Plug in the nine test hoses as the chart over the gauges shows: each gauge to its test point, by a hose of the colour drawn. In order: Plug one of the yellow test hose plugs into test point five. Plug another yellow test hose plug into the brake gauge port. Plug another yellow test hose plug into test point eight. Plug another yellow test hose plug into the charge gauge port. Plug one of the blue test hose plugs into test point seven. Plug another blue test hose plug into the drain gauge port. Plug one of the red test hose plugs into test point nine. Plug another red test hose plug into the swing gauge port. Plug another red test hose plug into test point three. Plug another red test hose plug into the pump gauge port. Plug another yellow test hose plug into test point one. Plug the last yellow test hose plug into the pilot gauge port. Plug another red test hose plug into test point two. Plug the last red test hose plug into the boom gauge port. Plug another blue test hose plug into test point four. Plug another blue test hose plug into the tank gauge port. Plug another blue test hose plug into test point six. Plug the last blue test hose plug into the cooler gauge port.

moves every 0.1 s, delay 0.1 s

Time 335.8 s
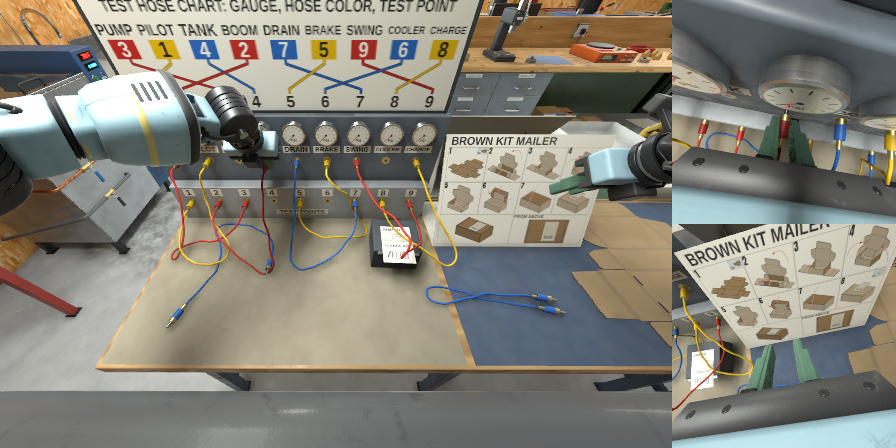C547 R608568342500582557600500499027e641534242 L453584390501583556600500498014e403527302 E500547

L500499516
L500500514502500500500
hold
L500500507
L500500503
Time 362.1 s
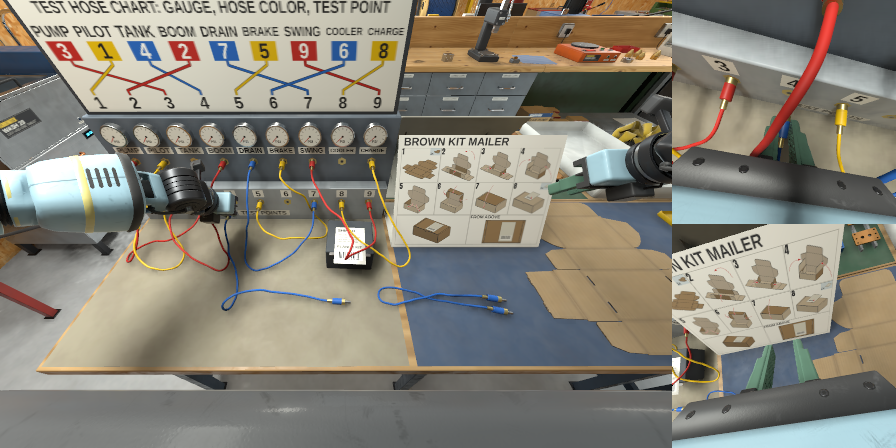C547 R608569342500582557600500499027e641534242 L423614375500582557600500500014e380535289 E500547

L499499506500501500500
L499499512
L500499514500501500500
L500500513
L500499513
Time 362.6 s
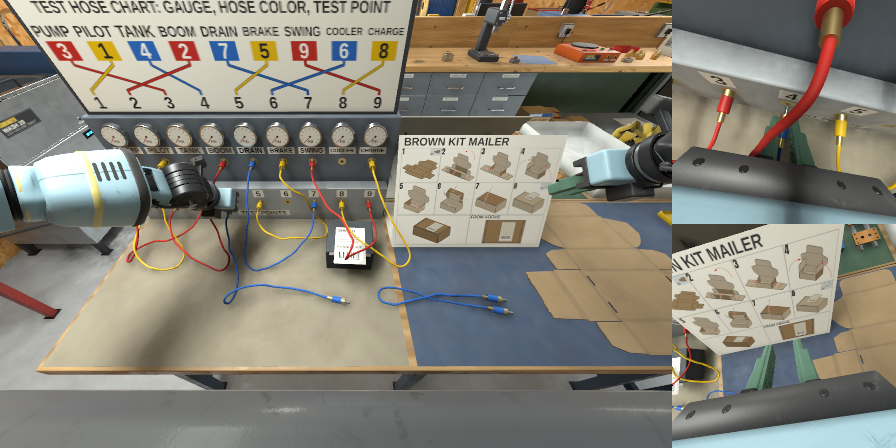C547 R608569342500582557600500499027e641534242 L423613379500582557600500499014e382535290 E500547

L500499513
L500499516
L500499516
L500499516
L500499511
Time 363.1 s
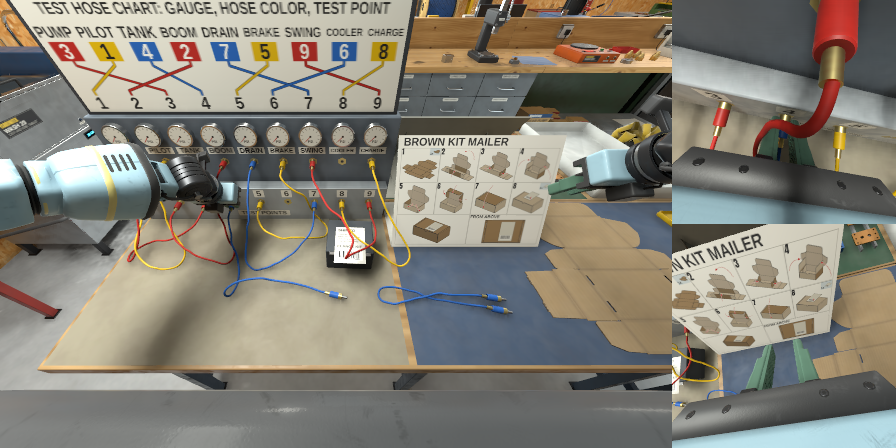C547 R608569342500582558600500499027e641535243 L423613384501583556600500499014e386536294 E500547

L500499507
L500499504
L500500502
L500500501
hold
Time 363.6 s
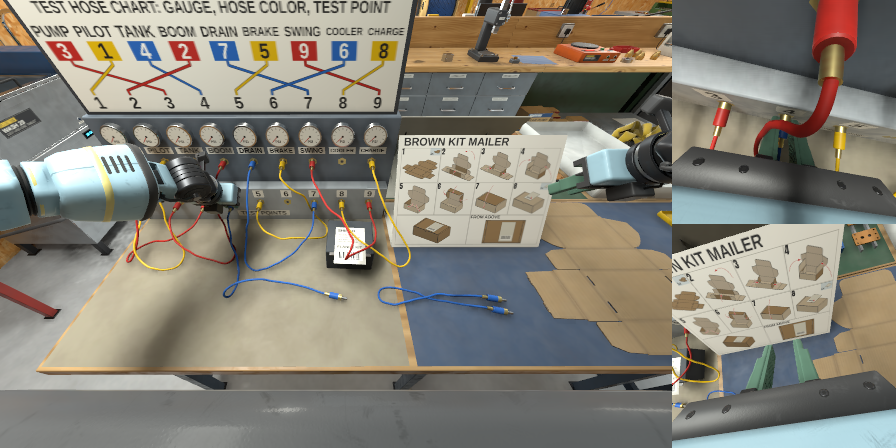C547 R608569342500582557600500499027e641535242 L423613383500582557600500499014e385536293 E500547

hold
L500500499
L500500498
L500500499
L500500500499500500513
hold
